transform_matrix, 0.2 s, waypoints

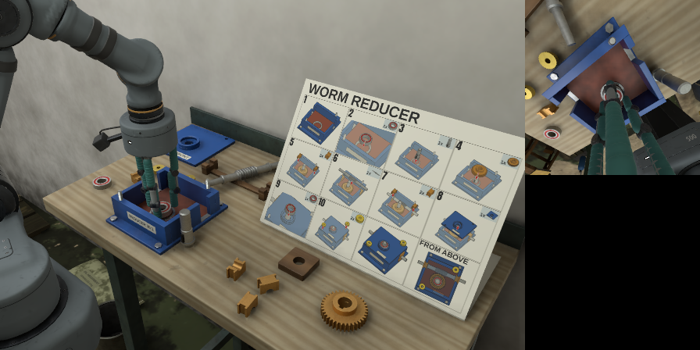R 401 71 37, 0 0 -100, 11 -99 0, 41. Camera -104 -605 629, 65 53 -54, 62 -78 -1
matrix: 0.994 0.106 0.005 0.401 0.106 -0.994 -0.001 0.071 0.005 0.002 -1.000 0.037; gripper: 0.041

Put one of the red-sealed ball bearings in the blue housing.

matrix: 0.995 0.097 0.003 0.401 0.097 -0.995 -0.001 0.072 0.003 0.001 -1.000 0.030; gripper: 0.030
